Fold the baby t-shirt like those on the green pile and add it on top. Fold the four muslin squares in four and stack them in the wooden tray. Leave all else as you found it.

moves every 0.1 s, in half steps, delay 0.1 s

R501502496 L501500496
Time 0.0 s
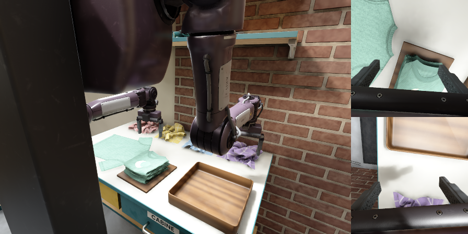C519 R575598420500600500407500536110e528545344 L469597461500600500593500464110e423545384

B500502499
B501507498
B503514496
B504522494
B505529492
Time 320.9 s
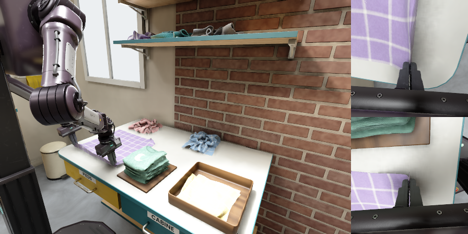C519 R425627441507599510444512418002e425530356 L352627491507599510444512418002e272527480

R497504495486500509500 L497502495485500511500
R499504496485500511500 L497504495485500511500
R499504496485500511500 L497506495486500509500
R499506496486500509500 L497506497488500509500
R499504498486500509500 L497506495487502511500
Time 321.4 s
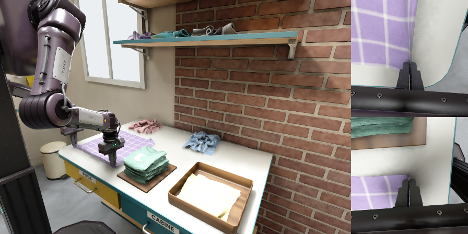C519 R425628440498600497444497417002e415535361 L351628490498600497444497417002e277533473

R499504496488500507500 L499504496488502509500
R497504495492500506500 L499502498490500506500
R499502498495500503500
R499502498 L499500498
hold
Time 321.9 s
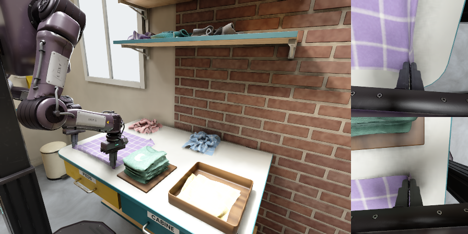C519 R425629439492599488444485418002e408539368 L351629490492599488444485419002e286538467

hold
R500500498
hold
hold
R499500498
hold
R500500498
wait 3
R499500498500500500528 L499500498500500500528
hold
hold
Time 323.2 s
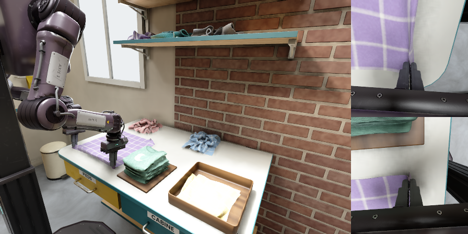C519 R424629439492599488444485418002e408539368 L351630490492599488444486419002e286538467

hold
hold
hold
hold
hold
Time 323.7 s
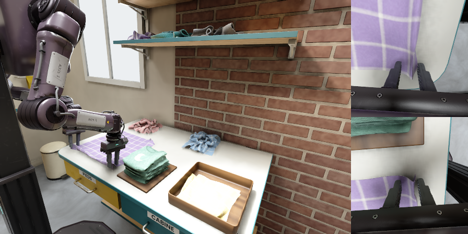C519 R424629439492599488444485418030e408539368 L350630490492599488444485419030e286538467

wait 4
R498498500
hold
R498498500
R498498500
hold
R499496498502500499505 L500496498500500500505
R500480498 L500476498502500499500
R502462499505500497513 L502454500505500497513
R504444501507500496500 L503438503507500496500
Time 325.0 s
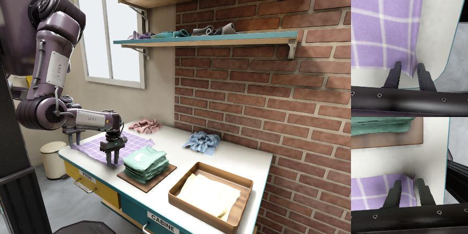C519 R424627440492599489444486418030e408538367 L351627490492599489444486418032e285538466

R508434508508500494517 L511428513507500496507
R521432534510502494500 L527430533510500494500e563522422
R536438558510500494505 L541438553512500494504e594526415
R543456570510500494500 L547456562509500496500e594522450
R547476572507500496500 L552476567507500496500
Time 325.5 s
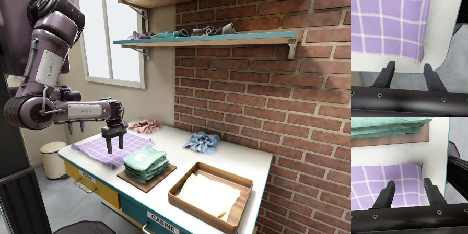C519 R429610447498600497443496418054e401538368 L356609497498600497443496418054e297541450

R549490571503500497500 L551490571
R545498570 L547498570
R537498560 L542498557
R529498542 L529498542
R514498520 L514498520
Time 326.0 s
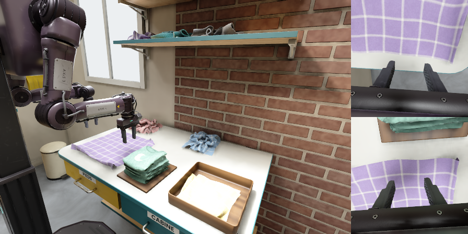C519 R443607468500600500443500418054e406546389 L371606517500600500443500418054e318547458

R501498502 L503496503
hold
hold
R504512499500500500497 L500514502
R508526500500500500495 L501530504500500500496
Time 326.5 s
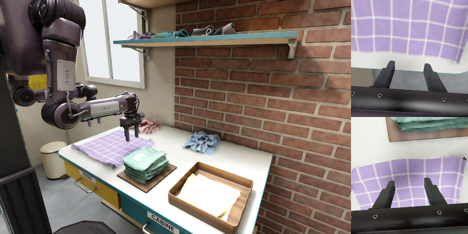C519 R443607469500600500443500418054e407546389 L372606518500600500443500418054e318547459

R510540500 L501542506
R509548498 L501550504500498498493
R507552496 L500554502
R507552496500500500497 L500554500
R503554497 L500554500
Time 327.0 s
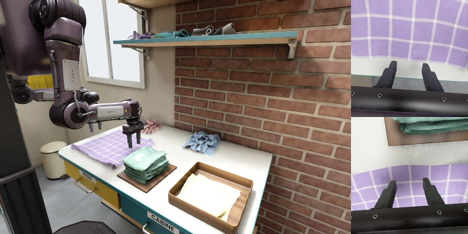C519 R446618469500600500443500418049e414546388 L372618520500600500444500417047e306545472

R502552500 L500552500
R500544498 L500542500
R500532498 L498530500
R499516498 L498516500500500500500
L499504498
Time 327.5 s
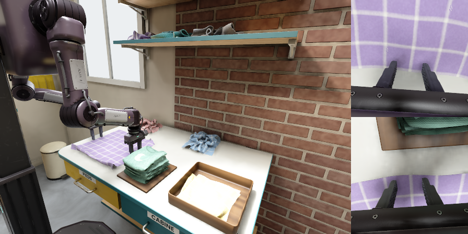C519 R447631469500600500443500418046e421546390 L372631521500600500444500417047e303544481

hold
L499498498500500500497
hold
R500502500 L500502498
R500504500 L500504498
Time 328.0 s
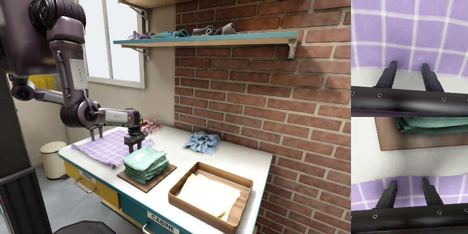C519 R447632469500600500443500418046e422546390 L372632520500600500444500417044e303544481

R499504498 L499506498
R499506498500500500492 L499508498500500500495
hold
L500506498
hold
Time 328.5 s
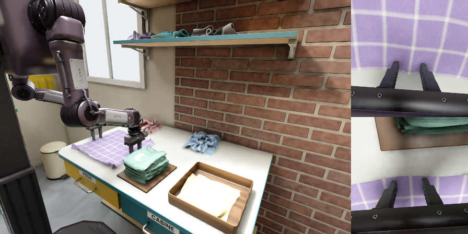C519 R447632469500600500443500418046e422546390 L372632520500600500444500417039e304543481

L499506498
hold
R499504498500500500493 L499506498500500500493
L499504498
hold
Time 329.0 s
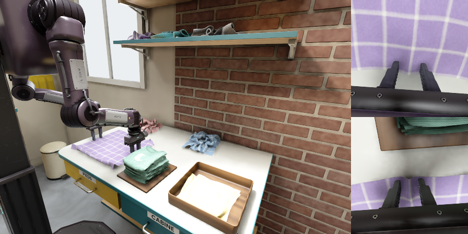C519 R447632469500600500443500418032e422546390 L372632520500600500444500417039e304544481

L499506498500500500504
hold
R499506498
R499506498500500500494 L499506498500500500493
hold
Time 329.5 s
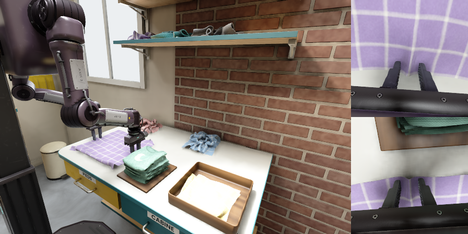C519 R447632469500600500443500418032e422546390 L372632521500600500444500417033e304544481

R499504498
hold
hold
R499506498
R499506498500500500493 L499504498500502500493
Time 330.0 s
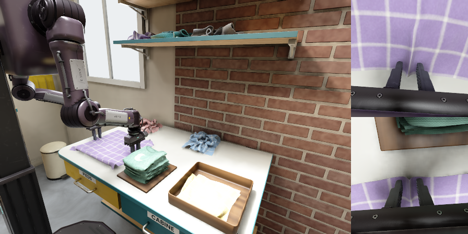C519 R447632469500600500443500418026e422546390 L372632521500600500444500417026e304544481

hold
L498506500500500500500
R499504498
R499504498500500500493 L499506498500500500494
hold
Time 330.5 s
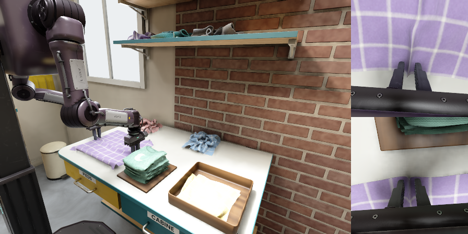C519 R447632469500600500443500418013e422546390 L372632521500600500444500417013e304544481

R499506498
hold
R500506498500500500494 L499506498500500500494
R500506498500500500494 L499506498500500500494
R499504498500500500495 L497506497500500500495
hold
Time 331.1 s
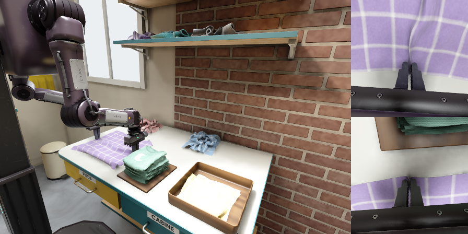C519 R447632469500600500443500418002e422546390 L373632521500600500444500417002e304544481

R499506498 L497508497
hold
L497506497
hold
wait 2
Le504504491
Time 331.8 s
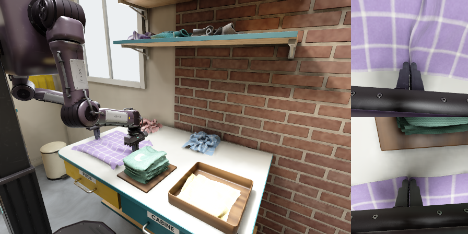C519 R447632469500600500443500418002e422546390 L373632521500600500444500417002e303544481

L499506498e509508471
Le512510458
Le512508456
Le513506460
Le515504462
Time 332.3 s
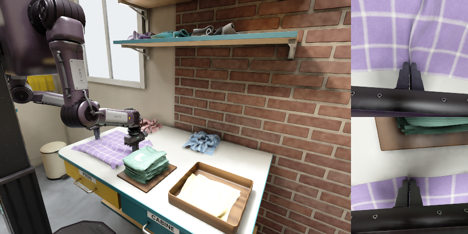C519 R447632469501600500443500418002e422546390 L373632521500600500444500417002e307546471

R499498498 L497500497e512502468
R499482498 L497484497
R498460500 L497460497
R498440500501500502500 L497440497
R499430498 L497432497
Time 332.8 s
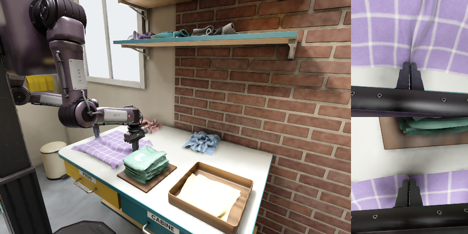C519 R447626469500600500443500418002e420546389 L372627520500600500444500417002e308546465

R499430498 L499430498
R500430500500500498500 L500428500
R503428503502498499500 L503428503502500499500
R505428505503500497500 L505428505505500497500
R506428510505500497500 L506428510505500497500
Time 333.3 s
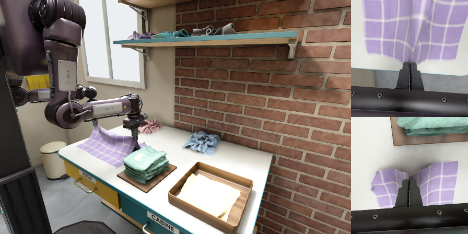C519 R447606470500600502444502417002e408546391 L373607521501600502444502417002e311546456

R507430512505500497500 L507430512505500497500
R509434514505500497500 L509434514505500497500
R512438521505500495500 L512438521505500497500
R518442529505500495500 L518440529505500497500
R524446538505500495500 L524444536507500497500e530506530
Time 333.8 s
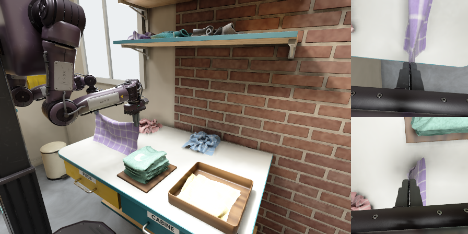C519 R450588474504600507444508418002e400546399 L375588526504600506444507418002e319546452

R532450548505500495500e527504543 L532452546507500496500e529506542
R535462553507500496500e540504538 L534464555507500496500
R535480553507500496500e544502533 L534480555507500496500
R534496555507500496500 L535494553507500496500
R534506555508500494500 L535506553508500494500
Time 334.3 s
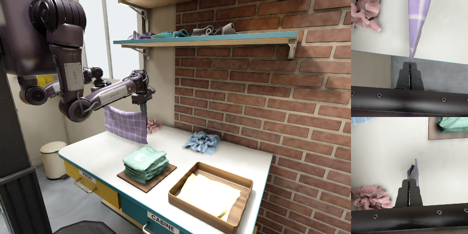C519 R461579490508599513444515418002e410546412 L386579542508599512444515418002e329547466

R533512551508500494500 L533514551508500494500
R528518539507500496500 L527518543507500496500
R518514527 L518514529
R506506512
hold
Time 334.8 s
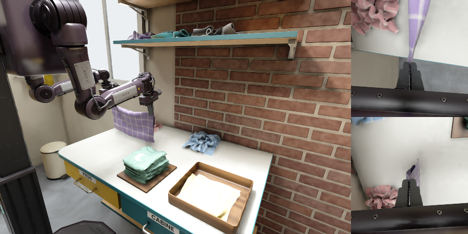C519 R467582501511598517445520419002e419546415 L392582552511598517445520419002e330546475

hold
hold
hold
L500500500
hold
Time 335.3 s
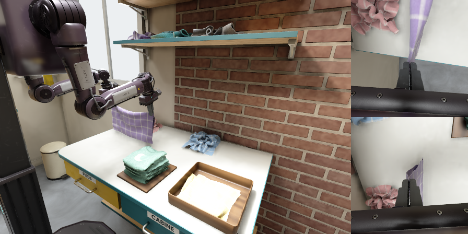C519 R467582500511598517445520419002e419546415 L392582551511598517445520419002e330546475

hold
hold
hold
hold
hold
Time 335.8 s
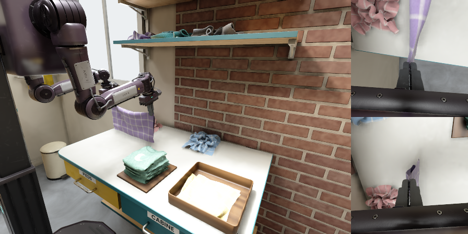C519 R467582500511598517445520419002e419546415 L392582552511598517445520419002e330546475

hold
hold
hold
hold
hold
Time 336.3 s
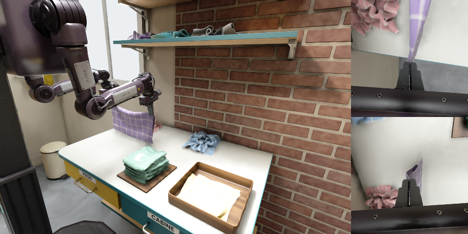C519 R467582500511598517445520419002e419546415 L392582552511598517445520419002e330546475

hold
hold
hold
hold
hold
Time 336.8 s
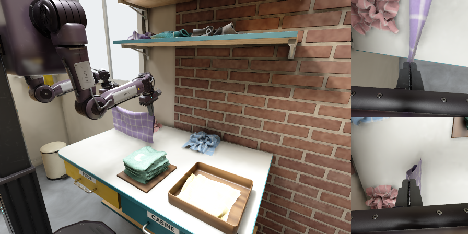C519 R467582500511598517445520419002e419546415 L392582552511598517445520419002e330546475

hold
hold
hold
hold
hold
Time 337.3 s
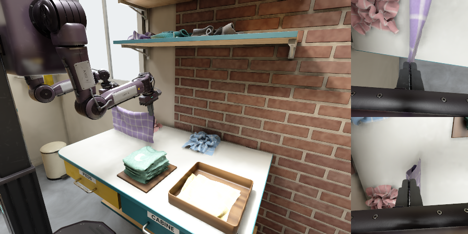C519 R467582500511598517445520419002e419546415 L392582552511598517445520419002e330546475

hold
hold
hold
R466474451 L466474451
R435452407 L437454407
R434458405 L434460405
